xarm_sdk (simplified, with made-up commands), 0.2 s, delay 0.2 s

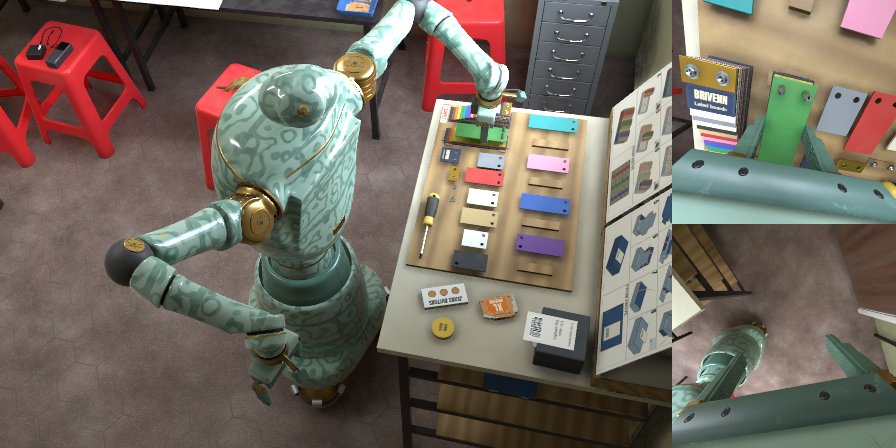R 317 -474 228, 0 0 -100, 0 -100 0, 110. L 351 483 53, -1 0 -100, 29 -96 0, 51. Base. Camera 871 -901 1701, -36 45 -82, 85 51 -9
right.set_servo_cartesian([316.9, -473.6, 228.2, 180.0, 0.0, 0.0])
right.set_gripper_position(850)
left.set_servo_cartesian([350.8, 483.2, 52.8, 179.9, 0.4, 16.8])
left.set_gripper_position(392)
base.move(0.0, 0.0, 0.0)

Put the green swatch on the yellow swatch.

right.set_servo_cartesian([317.1, -473.7, 228.1, 180.0, 0.0, 0.0])
left.set_servo_cartesian([350.9, 483.5, 35.3, 179.8, 0.4, 16.8])
left.set_gripper_position(477)
base.move(0.0, -0.1, 0.0)
